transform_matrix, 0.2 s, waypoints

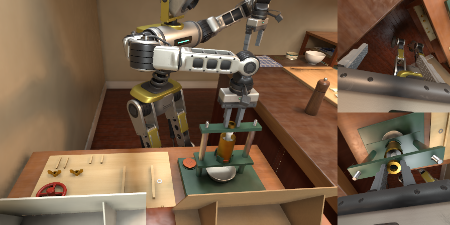R 505 -186 272, 0 0 -100, -62 -78 0, 30. L 318 256 411, 0 0 -100, 0 -100 0, 110. Base. Camera 775 -802 703, -57 63 -54, 72 69 5
right matrix: 0.782 -0.623 -0.002 0.505 -0.623 -0.782 0.003 -0.186 -0.004 -0.001 -1.000 0.272; gripper: 0.030
left matrix: 1.000 0.001 0.001 0.318 0.001 -1.000 -0.001 0.256 0.001 0.001 -1.000 0.411; gripper: 0.110
base: 0.000 0.000 0.000

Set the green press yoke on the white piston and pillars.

right gripper: 0.045
